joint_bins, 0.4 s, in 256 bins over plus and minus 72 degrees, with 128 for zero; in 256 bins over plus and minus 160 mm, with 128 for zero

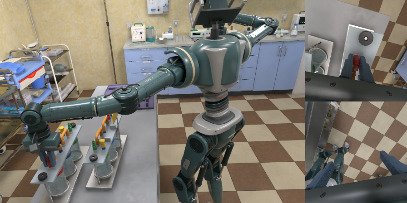R joints 31 105 -6 125 -64 103 -147, 280 -390 338, 0 0 -100, 0 -100 0, 110. L joints 107 105 -101 43 -97 91 -100, 120 803 172, 1 1 -100, 63 78 1, 16. Torso joints 482. Base. Camera -624 887 731, 70 -54 -46, -63 -77 -5

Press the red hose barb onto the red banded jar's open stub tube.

132 128 123 128 128 128 127 255 125 130 137 132 124 132 130 1 128 128 128 128
